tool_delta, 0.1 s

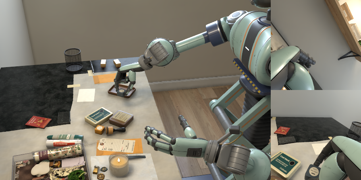R -63 733 1145, -27 91 -32, -86 -7 51, 15, tips 15 26 124, 15 68 125, 6 44 65, -10 42 58. L 80 608 761, -51 -8 86, 86 3 51, 96, tips 15 12 123, 21 -106 124, 4 -106 125, -13 -107 122. Camera 822, -1 54 84, 100 1 0

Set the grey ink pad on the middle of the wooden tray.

R450507483497499507485t501512497i501489497m500500499r500501499 L500500500500500500500
